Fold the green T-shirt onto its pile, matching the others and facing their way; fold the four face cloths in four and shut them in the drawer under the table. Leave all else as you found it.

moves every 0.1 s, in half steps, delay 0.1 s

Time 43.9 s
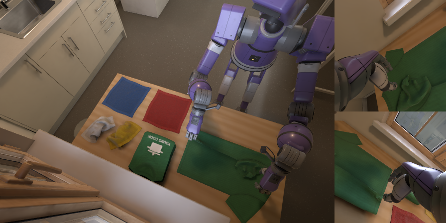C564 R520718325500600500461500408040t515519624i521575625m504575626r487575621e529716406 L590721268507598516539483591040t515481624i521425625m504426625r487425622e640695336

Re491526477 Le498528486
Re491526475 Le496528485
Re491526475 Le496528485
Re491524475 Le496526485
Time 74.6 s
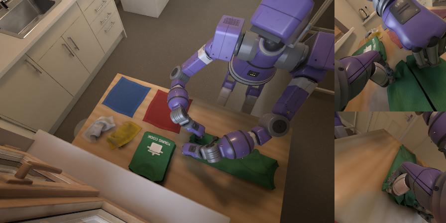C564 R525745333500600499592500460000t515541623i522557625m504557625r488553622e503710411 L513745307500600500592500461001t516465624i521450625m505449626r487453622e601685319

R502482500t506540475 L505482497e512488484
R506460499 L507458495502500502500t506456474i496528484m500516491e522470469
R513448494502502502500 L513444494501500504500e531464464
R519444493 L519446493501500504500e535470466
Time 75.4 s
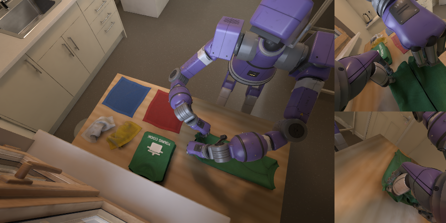C564 R531728330497600501591503459000t515544623i523557625m503556625r488552622e501707402 L519728303496600502592505461000t516465624i522450626m505449626r487453622e615676307

R526474489 L526474487
R509494495500500500500 L506494497502500500500
R500500500
hold
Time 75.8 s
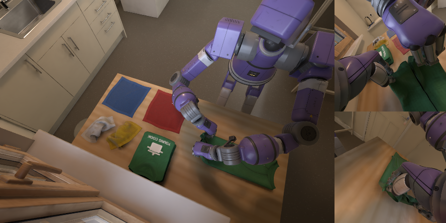C564 R536724328497600501591503459000t515544623i523557625m503556625r488552622e502707399 L524724301495600502592506461000t516465624i522450626m505449626r487453622e619675306

hold
hold
R521484491e511504477 L522482489500500502500
R543468480502502502500 L543466478
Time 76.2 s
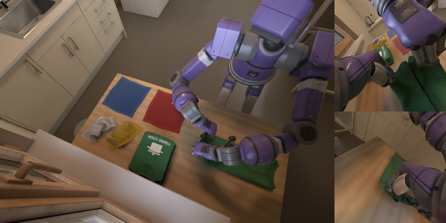C564 R536723328497600501591503459000t515544623i523557625m503556625r488552622e502707399 L524724301495600502592506461000t516465624i522450626m505449626r487453622e618675306

R558460474 L558460472501500504500
R562464472i497475487e503480446 L563464470503500505500e563486482
R564468473500500502500e508478445 L565470471
R564474473500502502500 L565472469502500502500
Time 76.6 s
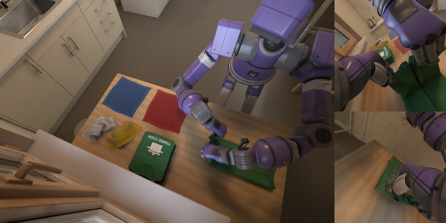C564 R547716323496600502591504458000t515545622i522557625m503555625r488552622e504705388 L535716296492600503592509461000t516465624i522450626m505449626r487453622e631672302

R571478469 L569478467501500504500
R571480467502502502500 L571482467
R573484466 L574484464502500502500
R573488468 L571488465504502503500
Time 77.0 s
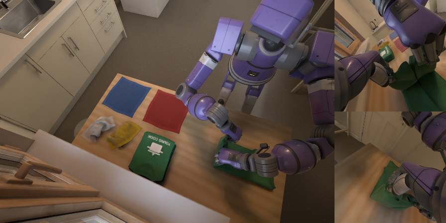C564 R564710316494600503590507457000t514545622i521557625m503555625r488552622e514702371 L552710288489599504591511461000t516465624i522450626m505449626r487453622e648671300

R575494466500502500500 L574496464504502503500e558498504
R575498466500502502500e541484451 L576500464501500504500e558496506
R575502468e524470455 L573504466
R571506469r500499500e518464458 L571506465502500502500
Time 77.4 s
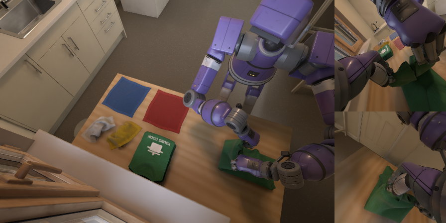C564 R580709309492600503590508456000t514545622i521557625m503555625r488552622e522698360 L568709281486599505591515461000t516465624i522450626m505449626r487453622e660671302

R567514469500502500500e531476464 L569512467502500502500
R567516469500502500500 L567516467501500504500
R567520471500502502500 L565520469501500504500
R562526472 L561526470502500502500
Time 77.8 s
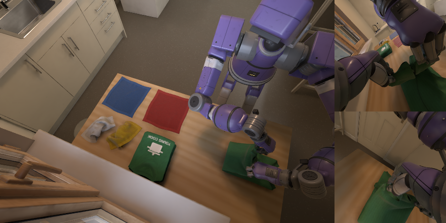C564 R595712302491600504589509455000t514545622i521557625m503555625r488551622e531695353 L583712274484598507590518461000t516465624i522450626m505449626r487453622e669673304

R558528474500502500500 L556528471502500502500
R552532477502502500500e537490483 L552532473502500502500
R549536481e521478481 L548536476502500502500
R545540480500500500500e515474480 L543538478501500504500
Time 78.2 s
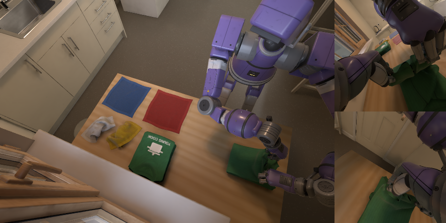C564 R608718297490599505588511455000t514545622i521557625m503555625r487552622e539692349 L595719268482598508590520461000t516465624i522450626m505449626r487453622e673675307

R537544483500502502500e514480484 L539542483
R532544486e516486488 L532542484502500502500
R526546489500502500500e513490492 L526546487502500502500
R519550491e513492494 L522550489501500504500
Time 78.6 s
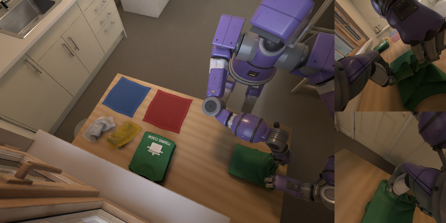C564 R616728293488599505588513454000t514545622i521557625m503555625r487552622e543688346 L604728264479597510589523462000t516465624i522450626m505449626r487453622e673679308

R513550494502502500500e509494495 L513550492
R508550497e506496497 L507546495500500502500
R502530500e502500498 L504530499500500502500t506456475
R500510500
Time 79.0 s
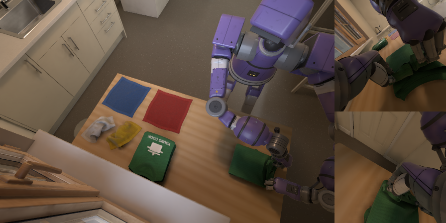C564 R618738292488599507587514453000t514545622i521557625m503555625r487552622e545687345 L606738263477597510589525462000t516465624i522450626m505449626r487453622e670683308

R500502500500500500500
hold
hold
hold
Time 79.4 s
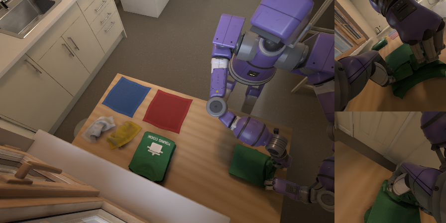C564 R618738292488599506587514453000t514545622i521557625m503555625r487552622e545687345 L606738263476597510589526462000t516465624i522450626m505449626r487453622e670683308

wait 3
Rt506533480i499477489m501490495r500501500 Lt505459478i496525486m500514492r500498500
Rt503514492i500491495m501500498r499509501 Lt502478490i498508495m499501496r499488501
Rt501486501i500509499m501513500r500515500 Lt500505499i499486500m499483500r499478501
Rt501474502i500516500m501516500r501517500 Lt499517501i499479500m500479499r499477500
Rt501472503i500517501m501517501r501511499 Lt500521501i500477499m500480499r501485499
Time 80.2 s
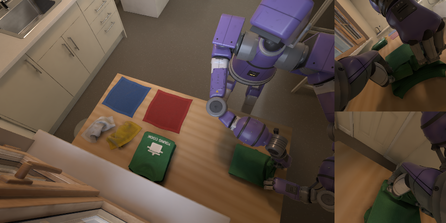C564 R618738292488599506587514453009t515539622i521562624m504563624r487563622e545687345 L606738263476597510589526462009t516464623i521442625m504439626r486437623e670683308

Rt500483501i500510501m500509501r500509500 Lt500514501i500486499m500490499r501492499
Rt500495500i500502500m500503500 Lt500504500i500496500m500497500
Rt500501500m500499500r500503500 Lm500501501
R498500500498500498500m500499500 L498500500499500496500
